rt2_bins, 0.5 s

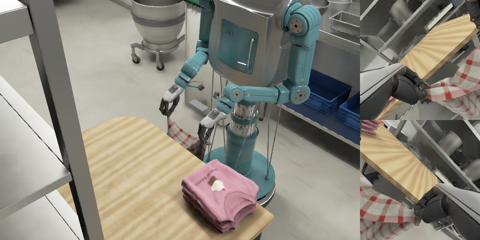R 415 -114 832, 14 -1 -99, 99 -8 14, 0, tips 15 46 122, 20 54 124, 4 55 124. L 413 116 830, 15 0 -99, -99 1 -15, 0, tips 16 -42 123, 22 -57 125, 4 -56 125. Base. Camera 1268 903 1848, -53 -58 -62, -74 67 0

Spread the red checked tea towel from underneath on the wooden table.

0 128 128 162 129 129 128 255 128 128 128 128 128 128 128 128 128 128 128 162 128 128 128 255 128 128 128 128 128 128 128 128 128 128 128 128
